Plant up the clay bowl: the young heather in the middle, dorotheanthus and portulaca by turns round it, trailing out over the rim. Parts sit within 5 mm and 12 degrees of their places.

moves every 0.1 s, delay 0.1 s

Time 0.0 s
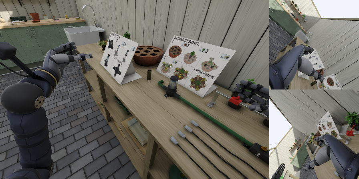C538 R585555313409491540540497591096t515488623i521606624m504606625r487607622l472604602e631530201 L450533348568494573573510432096t515512623i521394624m504394625r487393622l472396602e414616281 E506538

hold
R500498500 L500498500
R500494500e500495500 L500495500e500495500
R500489500e500489500 L500490500e500490499
R500485500e500484501 L499484500e500484498
R500480500e500480500 L499480500e500480500
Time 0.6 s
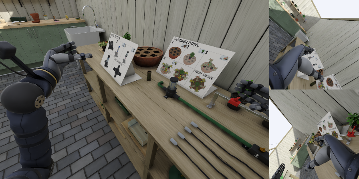C538 R585554313409491540540497591096t515488623i521606624m504606625r487607622l472604602e631531201 L450533348568494573573510432096t515512623i521394624m504394625r487393622l472396602e414617282 E506538

R500476500e499478499 L500476500e500477503
R500475500e499477498 L500475500e500476505
R500476499e499478499 L500476500e500477504
R500479499e500479499 L500478500e500479501
R500479500e500479500 L500479499e500479499
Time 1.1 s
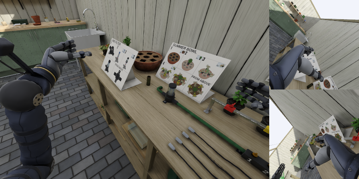C538 R585553313409491540540497591096t515488623i521606624m504606625r487607622l472604602e631530201 L450531348568494573573510432096t515512623i521394624m504394625r487393622l472396602e414616283 E506538

R500479500e500479501 L500479499e500479499
R500479500e500479500 L500479500e500479500
R500480500e500480500 L500480500e500480499
R500479500e500480500 L500480500e500480499
R500479500e500479500 L500479500e500479500
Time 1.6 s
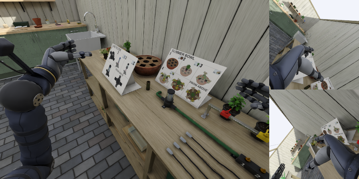C538 R585553313409491540540497591096t515488623i521606624m504606625r487607622l472604602e631531201 L450532348568494573573510432096t515512623i521394624m504394625r487393622l472396602e414616283 E506538

R500479500e500479500 L500479500e500479500
R499479500e500479500 L499479500e500479500
R499479500e500479500 L499479500e500480500
R500480500e500479500 L500480500e500480499
R500480500e500479500 L500480500e500480499
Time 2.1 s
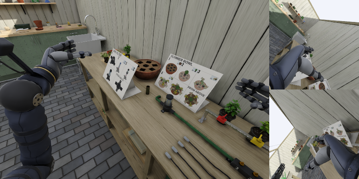C538 R585553313409491540540497591096t515488623i521606624m504606625r487607622l472604602e631531201 L450531348568494573573510432096t515512623i521394624m504394625r487393622l472396602e414616283 E506538

R500480500e500480500 L500480500e500480499
R500479500e500480500 L500479500e500479500
R500479500e500479500 L500479500e500479500
R500481500e500480501 L500481500e500481498
R500485500e501482502 L500486500e500485493
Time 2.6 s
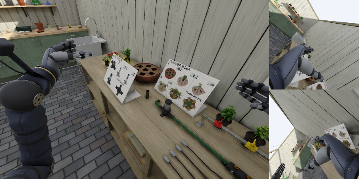C538 R585553313409491540540497591096t515488623i521606624m504606625r487607622l472604602e631531201 L450532348568494573573510432096t515512623i521394624m504394625r487393622l472396602e414616283 E506538

R500491500e501488501 L500491499e500490494
hold
R500499500 L500499500
hold
hold
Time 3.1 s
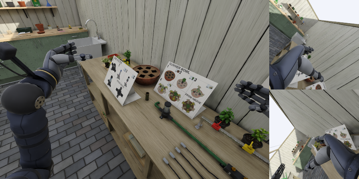C538 R585555313409491540540497591096t515488623i521606624m504606625r487607622l472604602e631530201 L450533348568494573573510432096t515512623i521394624m504394625r487393622l472396602e414616281 E506538

hold
hold
B497500506
B493500517
B488500530
L497499498 B483499541
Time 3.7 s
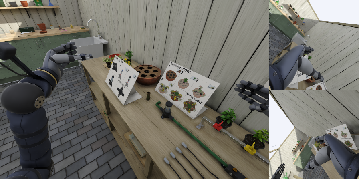C538 R585555313409491540540497591096t515488623i521606624m504606625r487607622l472604602e631530202 L450533348568494573573510432096t515512623i521394624m504394625r487393622l472396602e413616280 E506538

R497499499 B478499552
B475499560
L499499498 B472498566
B469498573
B468498575
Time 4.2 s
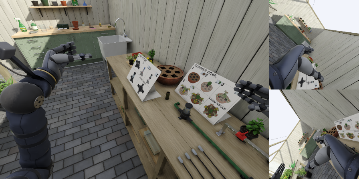C538 R585555314409491540540497591096t515488623i521606624m504606625r487607622l472604602e631530201 L449533348569494573573510432096t515512623i521394624m504394625r487393622l472396602e414616281 E506538

B467498577
R500499500 L500500499 B467498577
B468498575
B471498570
B473498564
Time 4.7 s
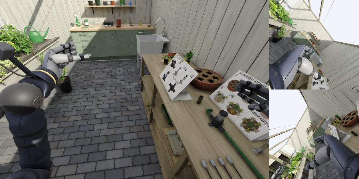C538 R585554314409491540540497591096t515488623i521606624m504606625r487607622l472604602e632531202 L449533348569494573573510432096t515512623i521394624m504394625r487393622l472396602e414616281 E506538

R501501500 B476498556
L502500501 B480499546
B485499534
R502500500 B490499524
L502500502 B495499513
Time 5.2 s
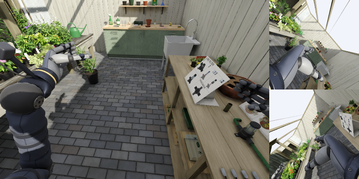C538 R585555314409491540540497591096t515488623i521606624m504606625r487607622l472604602e632531202 L449533348569494573573510432096t515512623i521394624m504394625r487393622l472396602e414616282 E506538

B500499503
R501501501 B505499499
B510499500
B515499501
R500500502 B520500502
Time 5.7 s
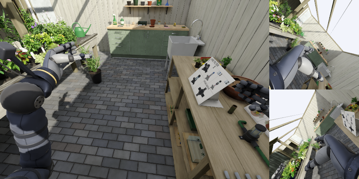C538 R585555313409491540540497591096t515488623i521606624m504606625r487607622l472604602e631530202 L450533348568494573573510432096t515512623i521394624m504394625r487393622l472396602e414616283 E506538

B525500503
B530500503
B534500502
B538500502
B543500502
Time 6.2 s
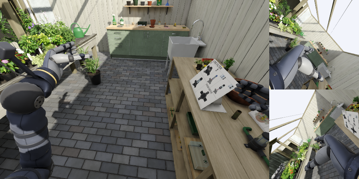C538 R585554313409491540540497591096t515488623i521606624m504606625r487607622l472604602e631530202 L450533348568494573573510432096t515512623i521394624m504394625r487393622l472396602e414616282 E506538

B547500502
B550500502
B554500501
B558500501
B561500501
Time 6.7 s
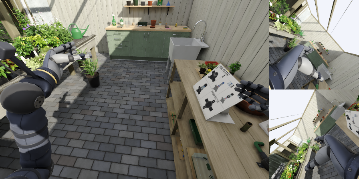C538 R585555313409491540540497591096t515488623i521606624m504606625r487607622l472604602e631530202 L450533348568494573573510432096t515512623i521394624m504394625r487393622l472396602e414616282 E506538

B563500501
B566500501
B568500501
B570500501
B572500501
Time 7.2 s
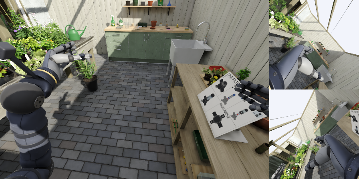C538 R585555313409491540540497591096t515488623i521606624m504606625r487607622l472604602e631530202 L450533348568494573573510432096t515512623i521394624m504394625r487393622l472396602e414616282 E506538

B573500501
B574500501
B575500501
L500500500 B575500501
B575500500
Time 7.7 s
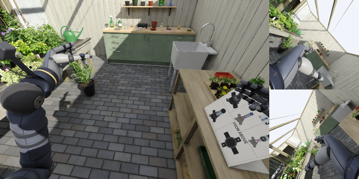C538 R585555313409491540540497591096t515488623i521606624m504606625r487607622l472604602e631530201 L450533348568494573573510432096t515512623i521394624m504394625r487393622l472396602e414616282 E506538

B574500500
B574500501
B573500501
B571500500
B569500500
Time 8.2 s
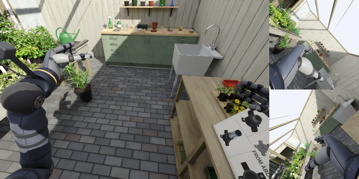C538 R585555313409491540540497591096t515488623i521606624m504606625r487607622l472604602e631530201 L450533348568494573573510432096t515512623i521394624m504394625r487393622l472396602e414616281 E506538

B567500500
B565500501
B562500501
B560500500
B557500500
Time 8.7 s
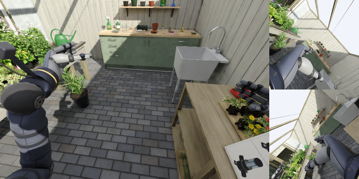C538 R585555313409491540540497591096t515488623i521606624m504606625r487607622l472604602e631530201 L450533348568494573573510432096t515512623i521394624m504394625r487393622l472396602e414616281 E506538

B553500500
B549500500
B545500500
B541500500
B536500500
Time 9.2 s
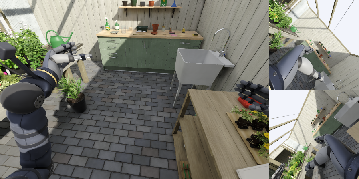C538 R585555313409491540540497591096t515488623i521606624m504606625r487607622l472604602e631530201 L450533348568494573573510432096t515512623i521394624m504394625r487393622l472396602e414616281 E506538

B532500500
B528500501
B523500501
B518500500
B513500499
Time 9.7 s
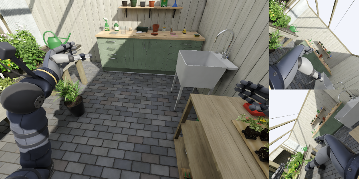C538 R585555313409491540540497591096t515488623i521606624m504606625r487607622l472604602e631530201 L450533348568494573573510432096t515512623i521394624m504394625r487393622l472396602e414616281 E506538

B508500499
hold
hold
hold
B500500500 E493500
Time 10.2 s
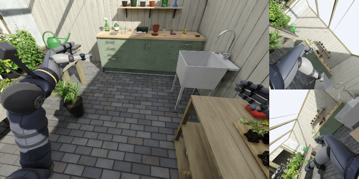C538 R585555313409491540540497591096t515488623i521606624m504606625r487607622l472604602e631530201 L450533348568494573573510432096t515512623i521394624m504394625r487393622l472396602e414616281 E506538

E472500
E440500
E407500
E380500
E363500
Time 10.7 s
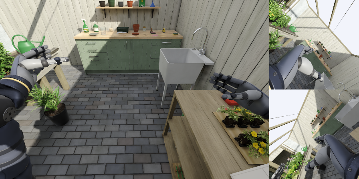C538 R565555329403491520521497598096t515488623i521606624m504606625r487607622l472604602e633530229 L425533335552494585585510449096t515512623i521394624m504394625r487393622l472396602e404616263 E494538

E360500
E370500
E392500
E425500
hold
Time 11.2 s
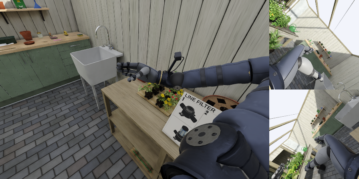C538 R482555347413491452452497588096t515488623i521606624m504606625r487607622l472604602e599530315 L372533261484494599598510516096t515512623i521394624m504394625r487393622l472396602e402616192 E453538

hold
hold
hold
hold
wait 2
B502500498
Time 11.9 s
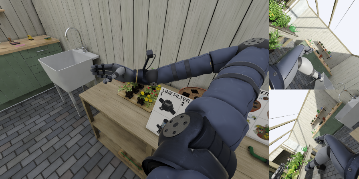C538 R465555343420491440440497580096t515488623i521606624m504606625r487607622l472604602e585530328 L368533243470494595595510530096t515512623i521394624m504394625r487393622l472396602e408616179 E445538

B508500490
B518500477
L498501503 B528499465
R498502504 B537499454
B544498445
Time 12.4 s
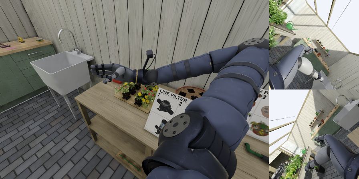C538 R464554343420491440440496580096t515488623i521606624m504606625r487607622l472604602e584530329 L368533243470493595595510530096t515512623i521394624m504394625r487393622l472396602e405616182 E445538

L499501503 B551497436
R501500501 B555496430
B558496427
L500500502 B560496426
B560496426
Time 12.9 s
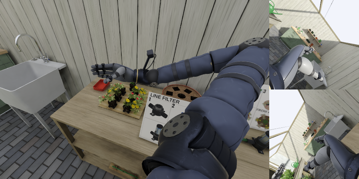C538 R465554343420491440440497580096t515488623i521606624m504606625r487607622l472604602e585530328 L368533243470494595595510530096t515512623i521394624m504394625r487393622l472396602e408616179 E445538

B558496427
B554496432
B549497439
B542498448
B534498458
